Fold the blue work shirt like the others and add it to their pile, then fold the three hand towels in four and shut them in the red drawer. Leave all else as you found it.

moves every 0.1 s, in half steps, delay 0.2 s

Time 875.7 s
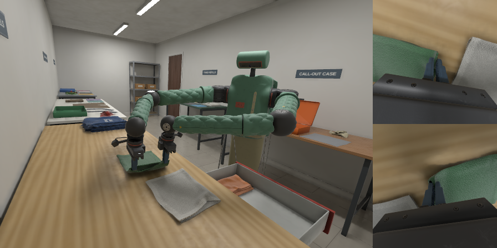C513 R444601442491599514446484582004e444525561 L479601464491599513554516417007e608530437

R483428527492500495500e489478527 L483428527
R481430530491500493500 L483432531
R483432533491500493500 L483432533498500500500
R481430534491500493500 L481432534
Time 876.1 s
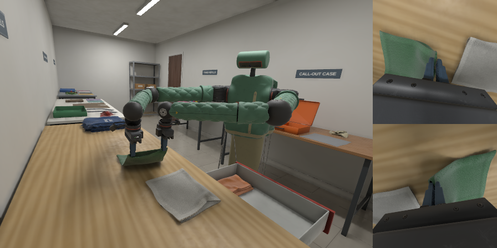C513 R441586447495600508445490583004e441520570 L476586469494599509555511417007e603520440

R483436533490500495500 L483436535
R483440531492500495500 L483438531e467474525
R488452521494500495500e495492516 L488454521
R493468513496500498500e500494504 L495468514
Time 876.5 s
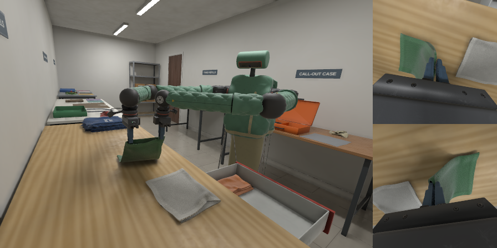C513 R436571454500600500445500583003e438516581 L471571477494600508555510417007e598514443

R501484506 L501484506
hold
R502496500
L502498502
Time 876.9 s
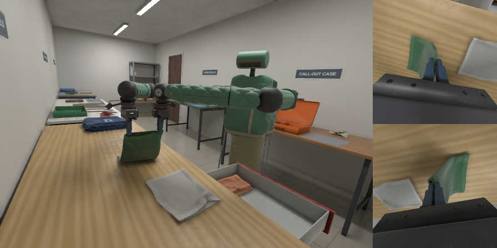C513 R434564457502600497445503583003e437514586 L469564480494600508555510417007e596509445

R502496502498500500500
hold
hold
hold
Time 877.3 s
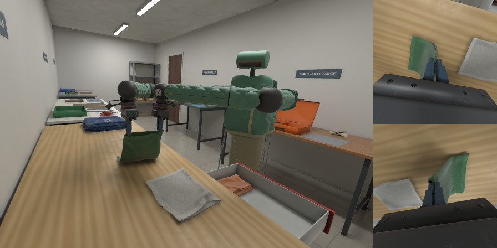C513 R434564457502600497445503583003e437514586 L468564480494600508555510417007e595509445

L504496500
hold
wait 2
R502484502498500500500 L502486502
R502470502496500498500 L502470504502500500500
